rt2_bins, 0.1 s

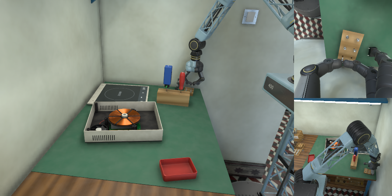R 384 -577 49, -3 -6 -100, 99 -12 -2, 1, tips 0 -14 158, 30 95 176, 0 10 161, -30 94 176. Base. Camera 685 741 557, 0 -90 -43, -100 -2 4

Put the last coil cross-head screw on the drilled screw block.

0 128 128 127 128 128 128 255 128 128 128 128 128 128 128 128 128 128 128 128 128 128 128
